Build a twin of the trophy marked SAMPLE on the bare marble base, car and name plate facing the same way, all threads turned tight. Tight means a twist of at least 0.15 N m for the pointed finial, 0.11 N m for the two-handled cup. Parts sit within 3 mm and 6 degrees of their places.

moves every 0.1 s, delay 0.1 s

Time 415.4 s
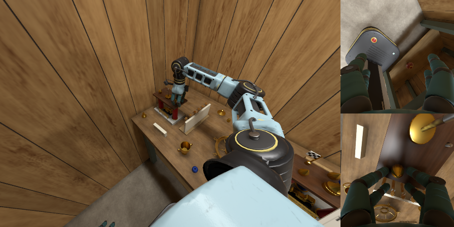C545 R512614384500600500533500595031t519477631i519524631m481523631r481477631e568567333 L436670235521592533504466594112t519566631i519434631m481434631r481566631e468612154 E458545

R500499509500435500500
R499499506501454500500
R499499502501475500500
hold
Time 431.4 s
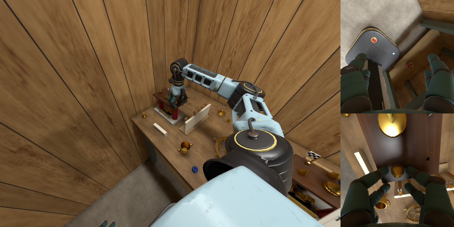C545 R510614382500600500580500560031t519476631i519524631m481523631r481477631e569568333 L436670235521592533504466594112t519566631i519434631m481434631r481566631e468612154 E458545

R506499508500432500500
R504499509501431500500
R502499510501431500500
R499499509501435500500
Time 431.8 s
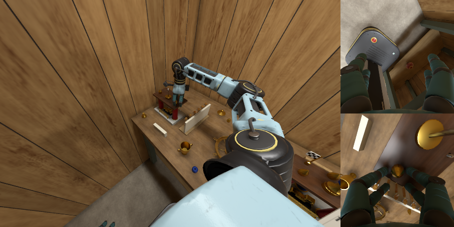C545 R512614385500600500513500599031t519476631i519524631m481524631r481477631e568568333 L436670235521592533504466594112t519566631i519434631m481434631r481566631e468612154 E458545

R499499506500454500500
R499499502500475500500
hold
hold
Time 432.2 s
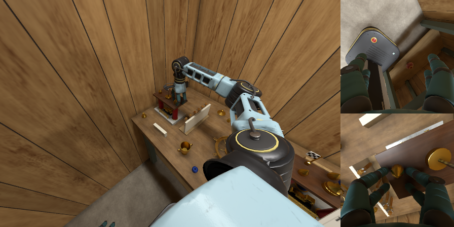C545 R512614387500600500464500593031t519476631i519524631m481524631r481477631e567568334 L436670235521592533504466594112t519566631i519434631m481434631r481566631e468612154 E458545

hold
hold
R499499500t500511500i500489500m500489500r500511500
hold
Rt500501500i500497499m500497499r500503499
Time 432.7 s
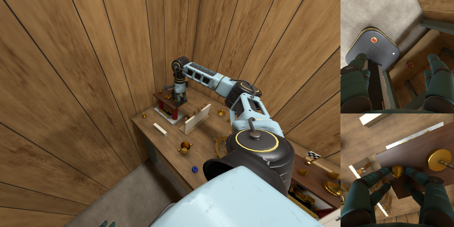C545 R512614387500600500463500593022t519481631i519520631m481519631r481481631e566568334 L436670235521592533504466594112t519566631i519434631m481434631r481566631e468612154 E458545

R500499499500501500500t500503498i500491496m500493497r500507497
R500500499500502500500t500510495i500482492m500487493r500513493
R500499499500503500500t500514494i500478490m500482491r500518491
R501498498501506500500i500480491m500487494r500513494
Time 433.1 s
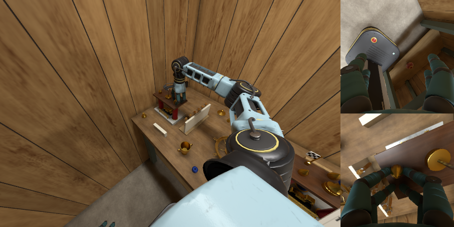C545 R512615387500600499464500593018t519482630i519517630m481508627r481492627e566568334 L436670235521592533504466594112t519566631i519434631m481434631r481566631e468612154 E458545

R501498497501512500500t499514495i500478491m500490496r500510496
R501498495500524500500
R501498493500537500500
R500498490500552500500
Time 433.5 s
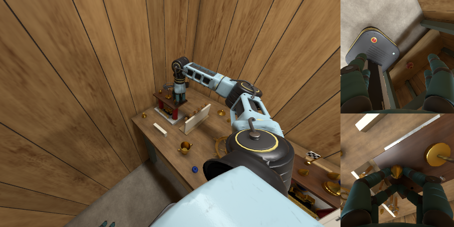C545 R512615387500600500481500598018t518483630i519516631m481506627r481494626e567568334 L436670235521592533504466594112t519566631i519434631m481434631r481566631e468612154 E458545

R499499488500562500500
R497499487500569500500
R494499488500571500500
R492499490500572500500
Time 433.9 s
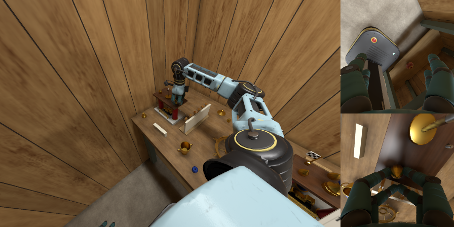C545 R512615383500600500550500587017t518483630i519517631m481506627r481494627e569568333 L436670235521592533504466594112t519566631i519434631m481434631r481566631e468612154 E458545

R491499491500572500500
R489499493500572500500e495500502
R488499495500572500500
R488499498500572500500
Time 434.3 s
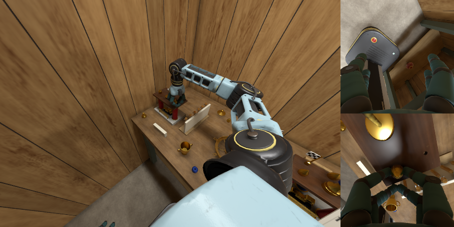C545 R509615381500600500598499522017t518483630i519517631m481506627r481494627e568569333 L436670235521592533504466594112t519566631i519434631m481434631r481566631e468612154 E458545

R488498500500572501500
R489498503500572501500
R490499505500572500500
R491499507500572500500t501513495i499478490
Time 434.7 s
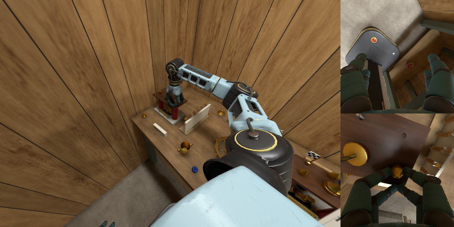C545 R505615382500600500582500442017t518483630i519517631m481506627r481494627e564570334 L436670235520592533504466594112t519566631i519434631m481434631r481566631e468612154 E458545

R493499508500569500500i499478490
R495499506501549500500i499478490
R497499503501527500500i499478490
Ri498478490
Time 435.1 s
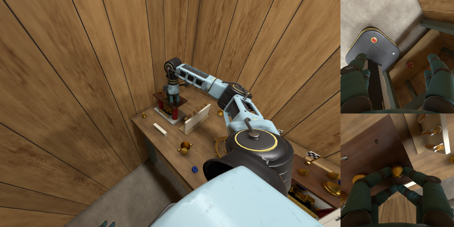C545 R503615385500600500524500403017t519483630i519517631m481506627r481494627e560571336 L436670235520592533504466594112t519566631i519434631m481434631r481566631e468612154 E458545

Ri498478490
Ri498478490
Ri498478490
R499498498500495500500t500507498i499488496m500495498r500505498
R499498497500489500500t499500500i500499500m500501500r500501500
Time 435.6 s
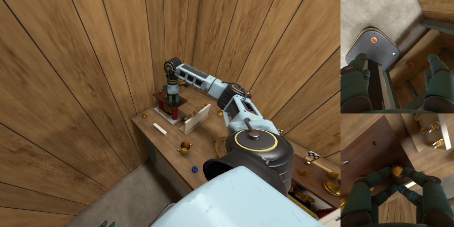C545 R503615385500600500519500402017t519483630i519517631m481506627r481494627e560571336 L436670235520592533504466594112t519566631i519434631m481434631r481566631e468612154 E458545

R500498495500475500500t500498500i500502500m500502500r500498500
R502499492500457500500t500496500i500504500m500504500r500496500
R505499491500442500500t500496500i500504500m500504500r500495500
R508499491500434500500i500503499
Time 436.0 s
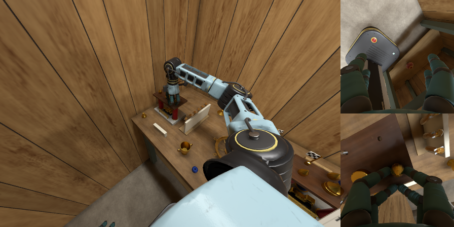C545 R503615384500600500542500409024t519480630i519520631m481508627r481492627e561571335 L436670235521592533504466594112t519566631i519434631m481434631r481566631e468612154 E458545

R510499492500431500500t500500499m500505501r500495501
R510499494500431500500t500500501m500508502r500492502
R510499496500431500500t500499501i500501500m500509503r500490503
R510499498500431501500m500508503r500491503
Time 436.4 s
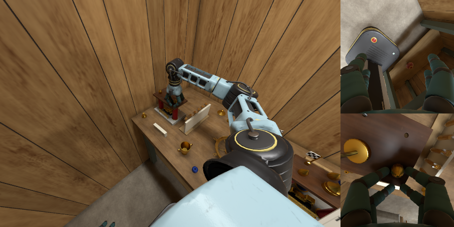C545 R506615381501600500594500465028t519478630i519523631m481514628r481486628e565569334 L436670235521592533504466594112t519566631i519434631m481434631r481566631e468612154 E458545

R511499500500431501500m500506502
R511499502500431500500
R510499504500431500500r500498500
R508499506500431500500
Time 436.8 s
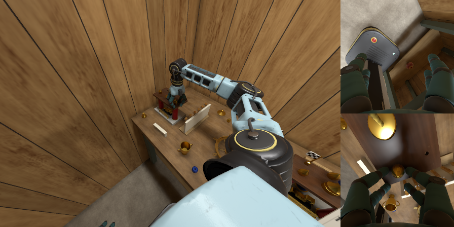C545 R509615382500600500590500543030t519477631i519523631m481522631r481478631e568568333 L436670235521592533504466594112t519566631i519434631m481434631r481566631e468612154 E458545

R506499508500431500500m500501500r500499500
R504499509500431500500
R503499509500431500500
R501499509500431500500
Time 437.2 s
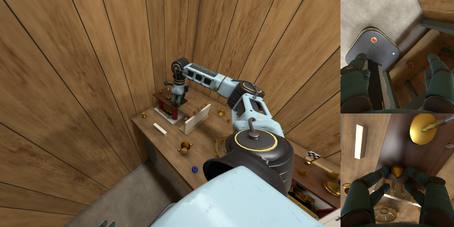C545 R512615384500600500532500595030t519477631i519523631m481523631r481477631e568568333 L436670235521592533504466594112t519566631i519434631m481434631r481566631e468612154 E458545

R500499508501443500500
R499499505501464501500
R499499501
R499499499500496500500
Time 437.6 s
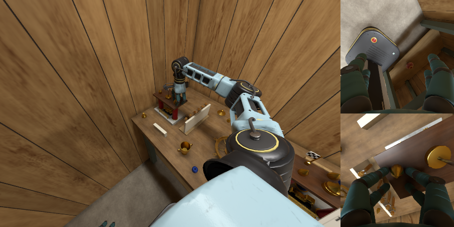C545 R512615387500600500466500594030t519477631i519523631m481523631r481477631e566568334 L436670235521592533504466594112t519566631i519434631m481434631r481566631e468612154 E458545

hold
hold
Rt500506500i500495500m500494500r500505500
R501499499t500502500i500498500m500498500r500501500
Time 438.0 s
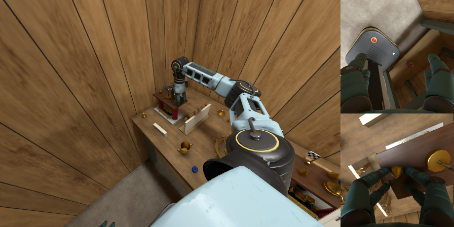C545 R512615388500600500462500593030t519477631i519523631m481523631r481477631e566568334 L436670235521592533504466594112t519566631i519434631m481434631r481566631e468612154 E458545

R501499498500501500500t500506498i500491498m500491498r500509498
Rt500501500i500496500m500495500r500504500
R500499498500502500500t499500500i500499500
R500499498500503500500t500499500i500502500m500497501r500502501
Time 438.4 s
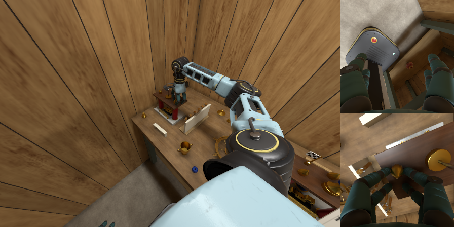C545 R512615387500600500463500593022t519481631i519519631m481517630r481483630e566568334 L436670235521592533504466594112t519566631i519434631m481434631r481566631e468612154 E458545

R501499498500506500500m500497501r500503501
R501499497500512500500i500501500r500504500
R501499495500524500500t500504499i500493499m500494498r500505498
R500499493500537500500t500510497i500484495m500486494r500513494
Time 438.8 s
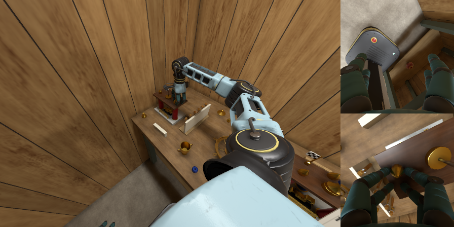C545 R512615387500600500469500595025t519480631i519521631m481514631r481485631e567568334 L436670235521592533504466594112t519566631i519434631m481434631r481566631e468612154 E458545

R500499490501551500500t500515495i500477491m500479489r500519490
R499499489500562500500t500514495m500484491r500516492
R497499488500569500500t500514495i500479491m500487493
R494499488500572500500t500514495r500513494
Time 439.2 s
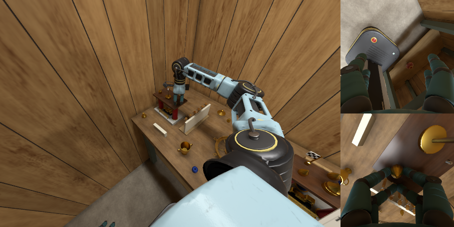C545 R512615385500600500520500598017t519483630i519517630m481505628r481493627e568568333 L436670235521592533504466594112t519566631i519434631m481434631r481566631e468612154 E458545

R492499490500572500500
R491499491500572500500
R489499493500572500500
R488499496500572500500
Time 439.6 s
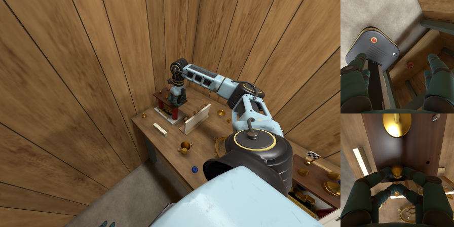C545 R510615382500600500586500551017t519483630i519517630m481505628r481494628e568568333 L436670235521592533504466594112t519566631i519434631m481434631r481566631e468612154 E458545

R488499498500572500500e491500504
R488499501500573500500e489502504
R489499503500573500500
R490499505500573500500
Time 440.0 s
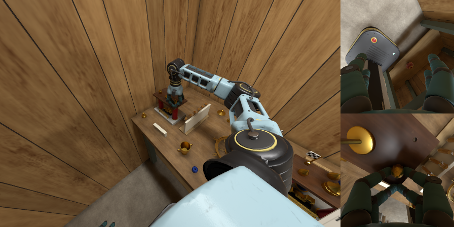C545 R506615381500600500595500470017t519484630i519517630m481505628r481494628e565569334 L436670235520592533504466594112t519566631i519434631m481434631r481566631e468612154 E458545

R492499507500572500500
R494499507500568500500
R496499505501549500500
R498499502501527500500
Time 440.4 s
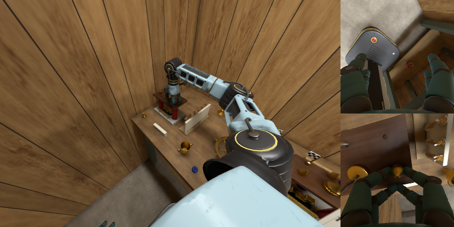C545 R503615384500600500542499409017t519484630i519517630m481505628r481494628e561571335 L436670235520592533504466594112t519566631i519434631m481434631r481566631e468612154 E458545

hold
hold
hold
hold
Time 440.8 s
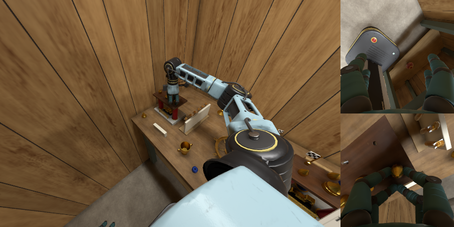C545 R503615385500600500519500402017t519484630i519517630m481505628r481494628e560571335 L436670235521592533504466594112t519566631i519434631m481434631r481566631e468612154 E458545

R499498497500493500500t500507498i500489496m500493497r500506497
R500498496500483500500t500499500i500500501m500501500r500501500
R501499493500465500500t500498500i500502500m500502500r500498500
R503499491500448500500t500496500i500504500m500504500r500496500
R506499490500437500500t500494500i500506499m500511501r500489501
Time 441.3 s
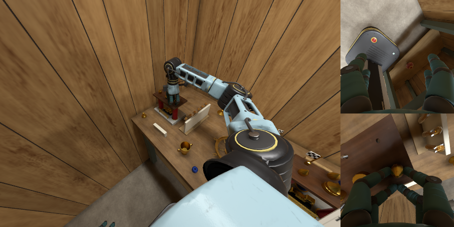C545 R503615384500600500535500406021t519482631i519519631m481507628r481493628e561571335 L436670235521592533504466594112t519566631i519434631m481434631r481566631e468612154 E458545

R508499491500433500500t500494500i500506500m500513502r500488502
R510499493500432500500t500498500i500503500m500512502r500489502
R511499495500431500500i500500501m500508502r500493502
R511499497500431500500i500499500r500495501
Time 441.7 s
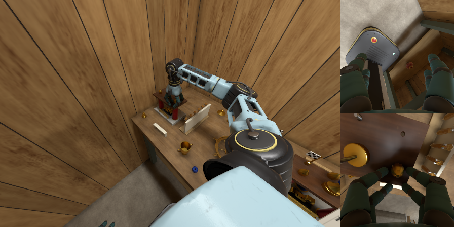C545 R505615382500600500589500455033t519476631i519524631m481518630r481481630e565570334 L436670235521592533504466594112t519566631i519434631m481434631r481566631e468612154 E458545

R511499499500431500500m500503501r500497501
R511499501500431500500
R510499503500431500500
R509499505500431500500t500500501
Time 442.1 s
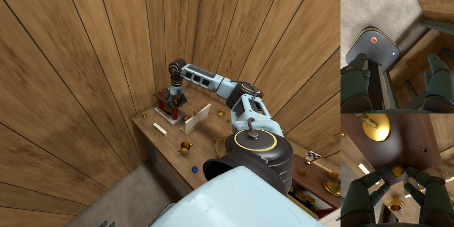C545 R509615381500600500594500533031t519477631i519524631m481523631r481477631e568568333 L436670235521592533504466594112t519566631i519434631m481434631r481566631e468612154 E458545

R507499507500431500500
R506499508500431500500
R503499509500431500500
R502499509500431500500
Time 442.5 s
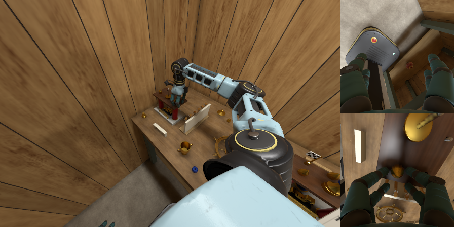C545 R512615384500600500542500591031t519476631i519523631m481523631r481477631e569568333 L436670235521592533504466594112t519566631i519434631m481434631r481566631e468612154 E458545

R499499509500435500500
R499499506500453500500
R499499503
hold
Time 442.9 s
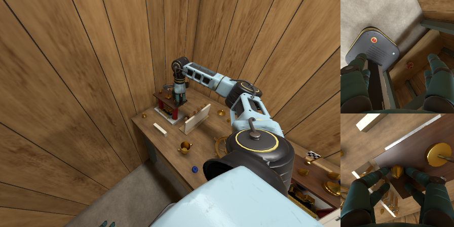C545 R512615387500600499470500595031t519476631i519523631m481523631r481477631e566568334 L436670235520592533504466594112t519566631i519434631m481434631r481566631e468612154 E458545

hold
hold
hold
R500499499t500506500i500496500m500495500r500505500
hold
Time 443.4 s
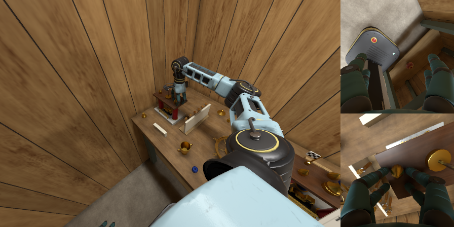C545 R512615387500600500463500593030t519477631i519523631m481523631r481477631e566568334 L436670235521592533504466594112t519566631i519434631m481434631r481566631e468612154 E458545

Rt500506500i500496500m500494500r500505500
Rt500506500i500496500m500494500r500505500
Rt500501499i500496500m500494500r500505500
Rt500500499i500501500m500494500r500505500
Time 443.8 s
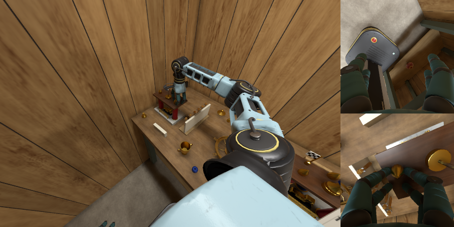C545 R512615387500600500463500593021t519482632i519520631m481516631r481483631e566568334 L436670235521592533504466594112t519566631i519434631m481434631r481566631e468612154 E458545

R500500500m500495500r500505500
Rt500501500i500499500m500499500r500503500
Rt500509497i500488496m500490495r500509496
Rt500515494i500478491m500481490r500517491
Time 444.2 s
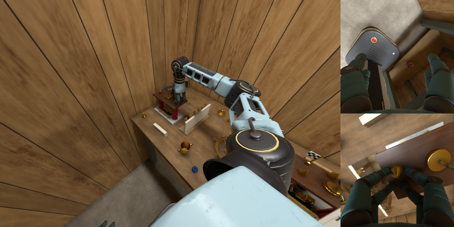C545 R512615388500600500463500593022t519481631i519519631m481512631r481488631e566568334 L436670235521592533504466594112t519566631i519434631m481434631r481566631e468612154 E458545

Rt500520491i500473487m500476486r500523487
Rm500482490r500518490
Rt500518492m500483490
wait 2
R500498498500506500500
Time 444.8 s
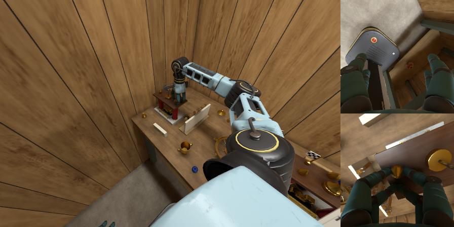C545 R512615388500600500463500593017t519483630i519517630m481504628r481494628e566568334 L436670235521592533504466594112t519566631i519434631m481434631r481566631e468612154 E458545

R501498497500514500500
R501498495500526500500
R501499493501534500500
R501499492501540500500
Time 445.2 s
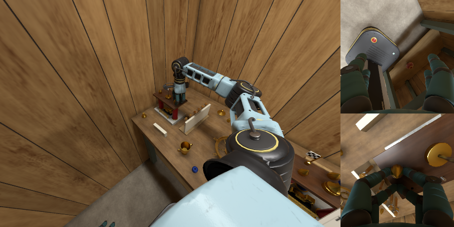C545 R512615387500600499480501598017t518483630i519517630m481504628r481494628e567568334 L436670235521592533504466594112t519566631i519434631m481434631r481566631e468612154 E458545

R500498492500541500500
R500498493500534500500
R499498495500525500500
R499498496500518500500
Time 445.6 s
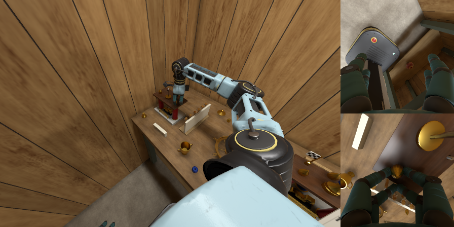C545 R512615385500600500523500597017t518484630i519517630m481504628r481494628e568568333 L436670235521592533504466594112t519566631i519434631m481434631r481566631e468612154 E458545

R499499496500515501500
R500499499500498500500
hold
hold
